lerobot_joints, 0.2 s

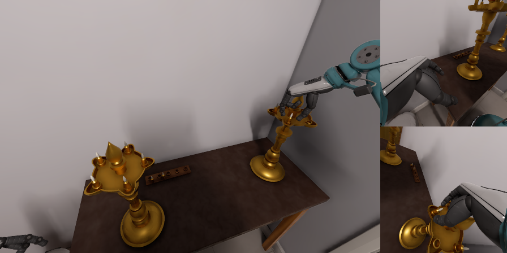R joints 44 66 -1 84 87 -95 -35, 469 -492 350, 0 0 -100, 79 61 0, 19, tips 15 23 125, 15 71 126, 6 43 74. L joints -16 53 13 107 101 -59 -9, 362 315 149, -18 -65 -74, -96 26 0, 48, tips 15 -4 125, 15 -90 126, 6 -44 74. Torso joints 324. Base. Head -18 38. Camera 145 -27 652, 75 -24 -62, -31 -95 0
{"right_j1.pos": 44.2, "right_j2.pos": 65.7, "right_j3.pos": -1.3, "right_j4.pos": 83.7, "right_j5.pos": 86.6, "right_j6.pos": -94.6, "right_j7.pos": -35.3, "right_grip.pos": 20, "right_thumb_x.pos": 15.2, "right_thumb_y.pos": 23.1, "right_thumb_z.pos": 124.6, "right_index_x.pos": 15.4, "right_index_y.pos": 70.9, "right_index_z.pos": 125.7, "right_middle_x.pos": 6.2, "right_middle_y.pos": 43.1, "right_middle_z.pos": 74.2, "left_j1.pos": -15.6, "left_j2.pos": 53.0, "left_j3.pos": 13.1, "left_j4.pos": 107.1, "left_j5.pos": 100.8, "left_j6.pos": -58.6, "left_j7.pos": -9.2, "left_grip.pos": 50, "left_thumb_x.pos": 15.2, "left_thumb_y.pos": -4.1, "left_thumb_z.pos": 124.6, "left_index_x.pos": 15.2, "left_index_y.pos": -89.6, "left_index_z.pos": 125.7, "left_middle_x.pos": 6.3, "left_middle_y.pos": -43.9, "left_middle_z.pos": 74.3, "t1.pos": 323.6, "forward.pos": 0.0, "left.pos": 0.0, "turn_left.pos": 0.0, "pan.pos": -17.9, "tilt.pos": 38.0}

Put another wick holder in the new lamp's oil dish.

{"right_j1.pos": 50.1, "right_j2.pos": 65.5, "right_j3.pos": -3.6, "right_j4.pos": 83.3, "right_j5.pos": 86.7, "right_j6.pos": -97.9, "right_j7.pos": -31.8, "right_grip.pos": 20, "right_thumb_x.pos": 15.4, "right_thumb_y.pos": 23.0, "right_thumb_z.pos": 124.6, "right_index_x.pos": 15.6, "right_index_y.pos": 70.6, "right_index_z.pos": 125.7, "right_middle_x.pos": 6.1, "right_middle_y.pos": 43.2, "right_middle_z.pos": 74.5, "left_j1.pos": -15.6, "left_j2.pos": 53.0, "left_j3.pos": 13.1, "left_j4.pos": 107.0, "left_j5.pos": 100.8, "left_j6.pos": -58.6, "left_j7.pos": -9.2, "left_grip.pos": 50, "left_thumb_x.pos": 15.1, "left_thumb_y.pos": -4.2, "left_thumb_z.pos": 124.6, "left_index_x.pos": 15.2, "left_index_y.pos": -89.8, "left_index_z.pos": 125.7, "left_middle_x.pos": 6.3, "left_middle_y.pos": -43.9, "left_middle_z.pos": 74.5, "t1.pos": 323.6, "forward.pos": 0.0, "left.pos": 0.0, "turn_left.pos": 0.0, "pan.pos": -17.9, "tilt.pos": 38.0}
